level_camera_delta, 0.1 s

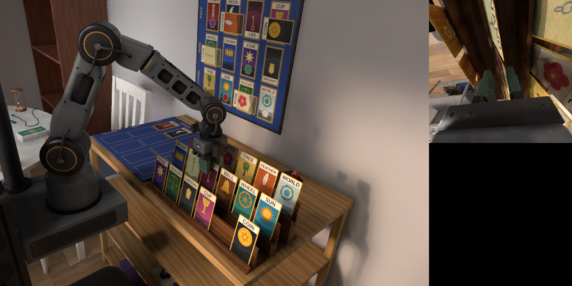R 14 491 840, 0 100 0, 75 0 66, 26. Base. Camera 635, 3 44 90, 100 -6 0

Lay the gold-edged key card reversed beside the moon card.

R497501497500500500474 B500500500
